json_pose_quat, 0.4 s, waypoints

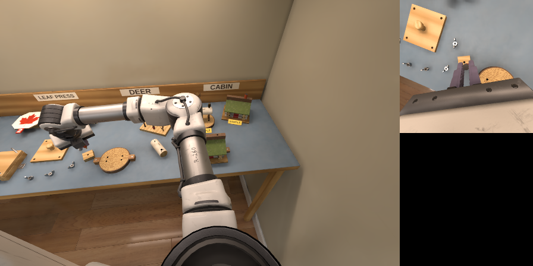R 517 589 90, 24 36 -90, 83 -55 0, 13. Base. Camera 246 24 603, 66 20 -73, 29 -96 0
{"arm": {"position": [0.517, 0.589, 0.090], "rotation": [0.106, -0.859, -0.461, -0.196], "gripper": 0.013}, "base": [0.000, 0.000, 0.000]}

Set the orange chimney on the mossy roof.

{"arm": {"position": [0.563, 0.462, 0.150], "rotation": [0.086, -0.903, -0.367, -0.205], "gripper": 0.007}}
